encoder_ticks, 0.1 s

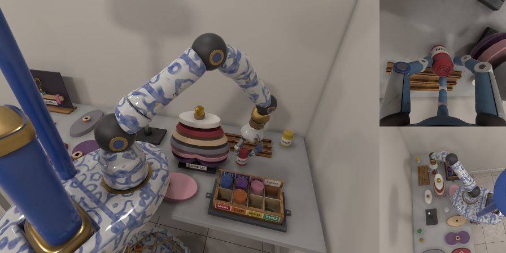R joints 29 51 0 89 12 49 -138, 510 -197 77, -4 20 -98, -20 96 21, 47, tips 0 -31 147, 28 16 147, -27 16 147. Torso joints 577. Base. Camera -186 -475 740, 62 51 -60, 63 -78 -2
2373,2623,2053,3057,2180,2607,473,47,0,-31,147,28,16,147,-27,16,147,577,0,0,2048

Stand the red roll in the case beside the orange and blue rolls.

2373,2623,2053,3057,2180,2607,473,29,0,-25,147,24,14,147,-22,13,147,577,0,0,2048
